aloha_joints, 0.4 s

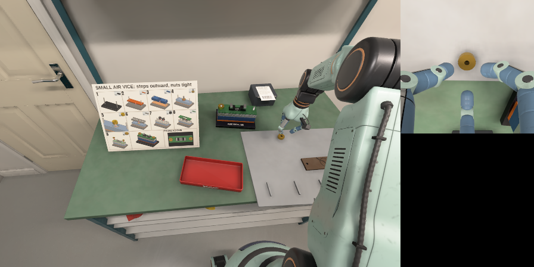R joints 24 42 86 3 49 -84, 520 -229 79, -1 1 -100, 51 86 0, 39, tips 0 -28 147, 24 14 146, -24 14 147. Torso joints 315. Base. Head -5 52. Camera 44 203 700, 61 -5 -79, -9 -100 0
[0.411, 0.737, 1.493, 0.046, 0.848, -1.473, 0.27, 0.000, -0.028, 0.147, 0.024, 0.014, 0.146, -0.024, 0.014, 0.147, 0.315, 0.000, 0.000, 0.000, -0.089, 0.908]

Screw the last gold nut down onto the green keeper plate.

[0.410, 0.787, 1.497, 0.047, 0.794, -1.474, 0.28, 0.000, -0.027, 0.147, 0.024, 0.014, 0.146, -0.024, 0.014, 0.147, 0.315, 0.000, 0.000, 0.000, -0.088, 0.908]
